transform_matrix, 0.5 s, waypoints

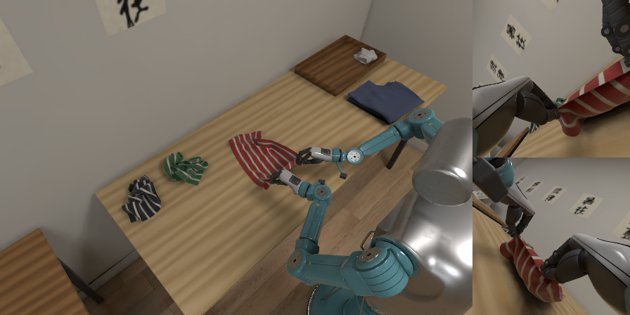R 567 -86 105, 55 44 -71, 56 44 70, 0, tips 12 40 124, 25 44 124, 5 52 127. L 573 67 104, 64 17 -74, -72 -20 -67, 0, tips 15 -41 124, 17 -53 126, 5 -45 123. Base. Camera 78 685 1223, 48 -40 -78, -66 -75 -2
right matrix: -0.618 0.560 0.552 0.567 0.786 0.437 0.438 -0.086 0.004 0.704 -0.710 0.105; gripper: 0.000; thumb: 0.012 0.040 0.124; index: 0.025 0.044 0.124; middle: 0.005 0.052 0.127
left matrix: 0.264 -0.718 0.644 0.573 -0.964 -0.198 0.175 0.067 0.002 -0.668 -0.745 0.104; gripper: 0.000; thumb: 0.015 -0.041 0.124; index: 0.017 -0.053 0.126; middle: 0.005 -0.045 0.123
base: 0.000 0.000 0.000

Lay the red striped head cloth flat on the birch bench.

right matrix: -0.616 0.558 0.556 0.520 0.788 0.434 0.437 -0.085 0.003 0.707 -0.707 0.065; thumb: 0.017 0.061 0.116; index: 0.020 0.035 0.120; middle: 0.005 0.042 0.122
left matrix: 0.267 -0.718 0.642 0.527 -0.964 -0.200 0.178 0.068 0.001 -0.667 -0.745 0.064; thumb: 0.018 -0.062 0.116; index: 0.020 -0.035 0.119; middle: 0.005 -0.043 0.122
